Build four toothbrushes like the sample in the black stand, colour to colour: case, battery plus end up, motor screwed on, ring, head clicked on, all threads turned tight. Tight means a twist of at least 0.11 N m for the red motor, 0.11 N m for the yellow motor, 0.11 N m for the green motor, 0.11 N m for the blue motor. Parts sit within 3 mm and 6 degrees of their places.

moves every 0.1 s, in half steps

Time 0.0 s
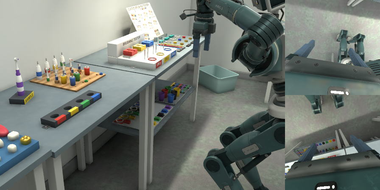C524 R579589630500600500448501414110e625545688 L562585545499600500552500585110e596548481

hold
R500494500 L500494500
R500482500e500482500 L500482500e500482500
R500466500e500464500 L500466500e500466500
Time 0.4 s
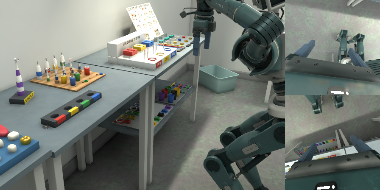C524 R579586630500600500448501414110e625544688 L562582545499600500552500585110e597546481

R500454500e500456500 L500454500e500454500
R500446500e501454498 L500446500e502452501
R500450500e501454498 L500450500e502454501
R500458500e500458500 L500460500e500458500
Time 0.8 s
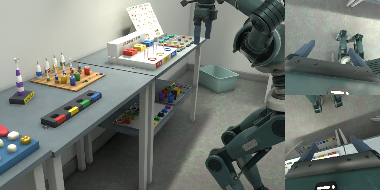C524 R579575630500600500448501414110e625534687 L562571545499600500552501585110e597536481

R500462500e499460502 L500462500e500460500
R500464500e499460502 L500464500e498462499
R500476500e499466502 L500474500e498468496
R500490500
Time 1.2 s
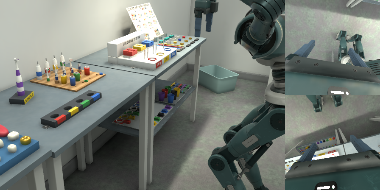C524 R579569630500600500448500414110e625526688 L562565545499600500552500585110e596528481

hold
hold
hold
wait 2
B503502502
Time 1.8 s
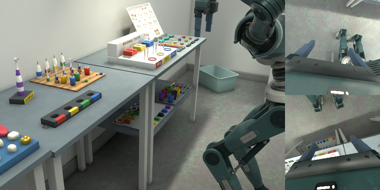C524 R579569630500600500448501414110e625525688 L562565545499600500552500585110e596528481

B508506506
B513510510
B517514514
B521518517
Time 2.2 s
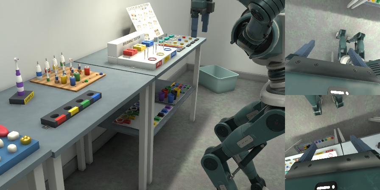C524 R572569627500600500451500413110e617525686 L557565542499600500550501587110e593528478

B526521521
B530524524
B533527527
B536530529
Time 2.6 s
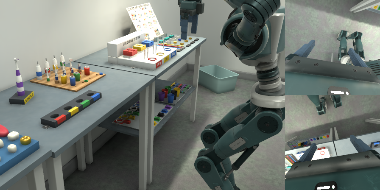C524 R553569619500600500457500410110e594525681 L545565533499600500544501590110e585528472

B539533532
B542535534
B544537536
B545538537
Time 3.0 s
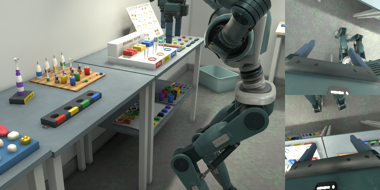C524 R531569607500600500465501406110e562525670 L530565520499600500536501593110e574528461

B547539539
B548540539
B549541540
B548541540
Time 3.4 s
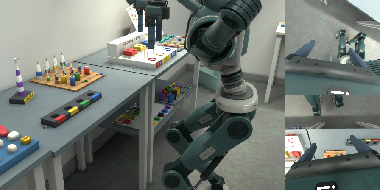C524 R500569585500600500478501403110e526525653 L511565498500600500523501597110e563528448

B548540539
B547540538
B546539538
B544537536
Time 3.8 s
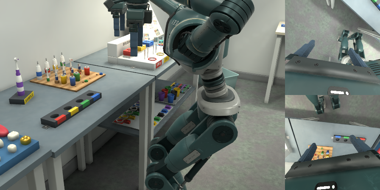C524 R478569565500600500488501401110e493525633 L497565480500600500513501599110e554528433

B542535534
B539532532
B536530530
B533527527
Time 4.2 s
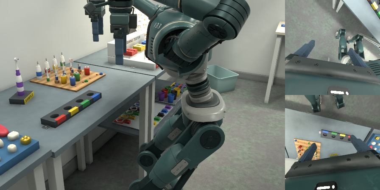C524 R457569540500600501499501400110e468525613 L485565458500600500502500600110e548528420

B530525524
B526521521
B522518518
B517514514
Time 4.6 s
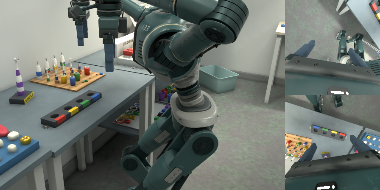C524 R445569525500600501505501400110e452525598 L479565445500600500495500600110e544528411

B513510510
B508506506
hold
hold
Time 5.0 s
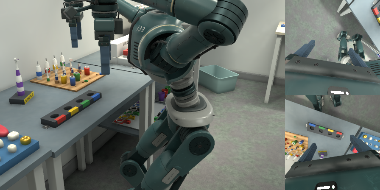C524 R442569520500600501508501400110e447525593 L478565440500600500493500600110e543528408

hold
hold
hold
hold
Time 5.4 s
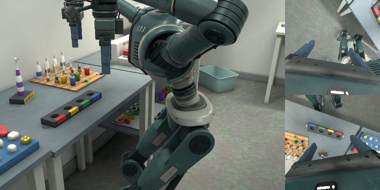C524 R442569520500600501507501400110e447525594 L478565441500600499493500600110e543528408

hold
R494494521500504500500
R485488544500510500500
R475488572500518500500
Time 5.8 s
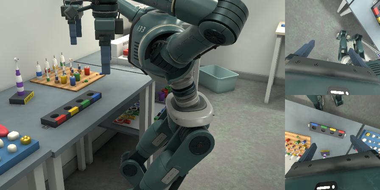C524 R440567526500600500502500400110e447525598 L478565441500600500493500600110e543528408

R470494591500524500500
R467498602500530500500e522510590
R467502604500532500500e528512587
R465504603500534500500e530518584
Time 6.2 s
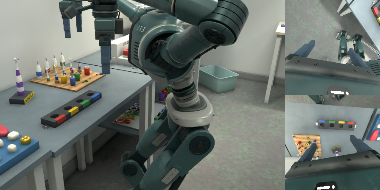C524 R433567548500600500480500402110e452528616 L478565441500600500493500600110e543528408

R465510603503536500460e531522576
R467518602503538500460e532526572
R466526599500540500460e533530568
R467534597500540500460e534534563
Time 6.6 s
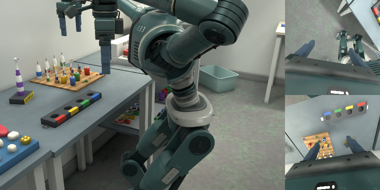C524 R426571570500600500453500412082e459534632 L478565441500600500493500600110e543528408

R467542594500540500460e533538558
R469554589503540500463e531538551
R472564583503540500500e530538545
R476574574500538500500e530538540
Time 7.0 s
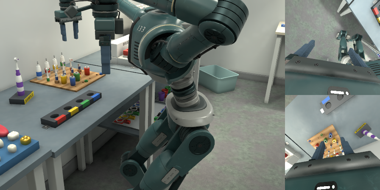C524 R420584588501600500429501430046e466542644 L478565441500600500493500600110e543528408

R478582565500538500500
R481590552502536501500
R483596543502534501500
R486600533502530501500
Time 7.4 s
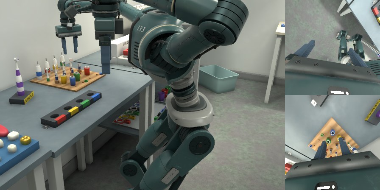C524 R416604599501600501413501451041e470551650 L478565441500600500493500600110e543528408

R491602524500528500500
R495600516500522500500
R495592509499516502500e499520502
R499574504e497516500
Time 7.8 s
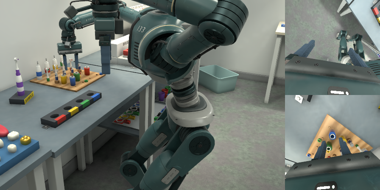C524 R415625602501600500407501464041e470557651 L478565441500600499493501600110e543528408

R499550502
R500526500502500501500
hold
R500498500500500500500
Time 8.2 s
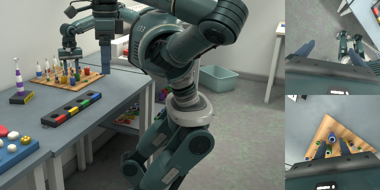C524 R415630602500600501407501464041e470559651 L478565441500600499493500600110e543528408

R500498500
R500502500
R501518498
R503534497
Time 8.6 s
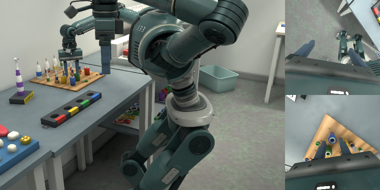C524 R416632602501600500407501464041e470560651 L478565441500600500493500600110e543528408

R501536498
R500528500
R500516500
hold
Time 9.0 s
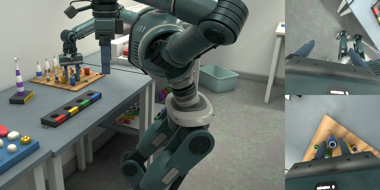C524 R416637602501600500407501464041e469562650 L478565441500600499493500600110e543528408

hold
R500500500500500500481
hold
hold
hold
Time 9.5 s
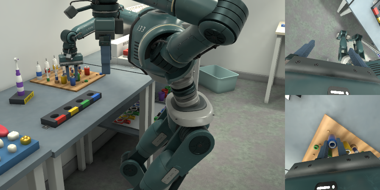C524 R416637602501600500407501464027e469562650 L478565441500600499493500600110e543527408

hold
hold
R505478494500506500500
R511456483500512500500
R530450460500526500500
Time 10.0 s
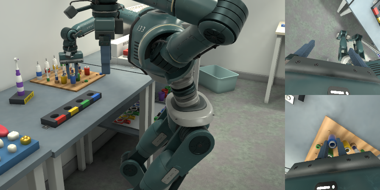C524 R417632600500600500405500468026e469560651 L478565441500600499493501600110e543527408

R550458435500542500500e492476491
R560472420500552500500e483482486
R565484414498558499500e474488479
R566496412498560499500e464490471
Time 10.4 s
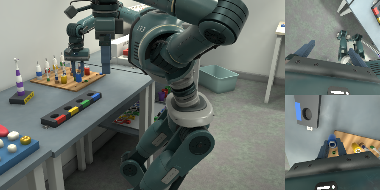C524 R427626587500600501400500498026e466557648 L478565441500600499493501600110e543527408

R565502414498558499500e459488464
R562506417498550499500
R554510428498540499500
R535518454500524500500
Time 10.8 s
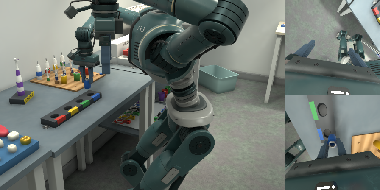C524 R442627567501600500408501539026e456555639 L478565441500600499493501600110e543528408

R518524478500510500500
R505516494
R501506498
hold
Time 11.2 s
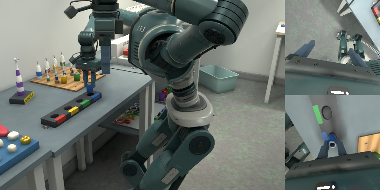C524 R444630564501600500410501543026e454557636 L478565441500600499493501600110e543528408

hold
R499508502
R499516502
R499518502
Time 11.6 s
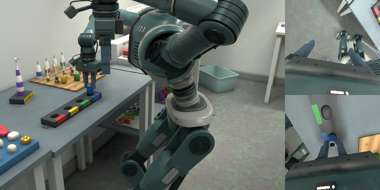C524 R444632565501600500410501543026e454558636 L478565441500600499493501600110e543528408

R498516499
R498520499
R500526500
R500520500
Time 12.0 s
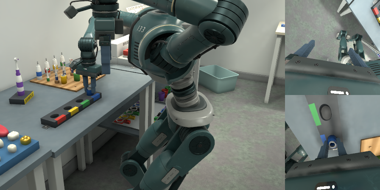C524 R444637564501600500410501543026e453560635 L478565441500600499493500600110e543528408

R500512500
hold
hold
R500502500500502500510
